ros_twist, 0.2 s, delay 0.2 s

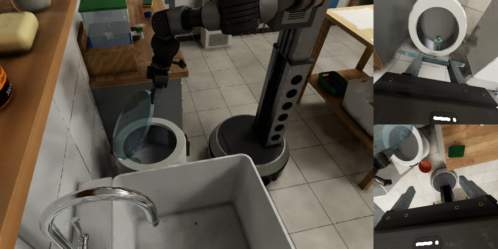R 524 51 663, 0 0 -100, 0 -100 0, 110. L 633 290 431, 26 0 -97, 0 100 0, 60. Camera 665 1073 1050, -14 -69 -71, -98 20 -1

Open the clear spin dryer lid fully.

right_twist: {linear: {x: 0.000, y: 0.000, z: 0.000}, angular: {x: 0.00, y: 0.00, z: 0.00}}
right_gripper: {position: 0.110}
left_twist: {linear: {x: 0.254, y: 0.001, z: 0.109}, angular: {x: -0.01, y: -0.54, z: -0.02}}
left_gripper: {position: 0.056}
